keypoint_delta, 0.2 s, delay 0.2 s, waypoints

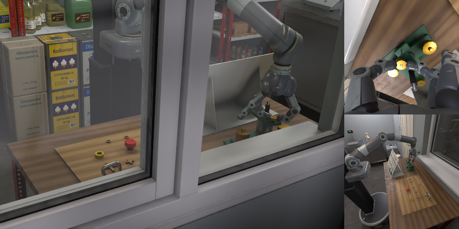R 389 688 1458, 0 100 0, -92 0 38, 21, tips 0 -24 157, 30 107 171, 0 20 160, -30 98 175. Base. Camera 1641, 2 43 90, 100 -6 0

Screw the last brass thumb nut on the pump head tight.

R500500500506499501494500498t500497500i500500500m500503501r500503498 B501500500
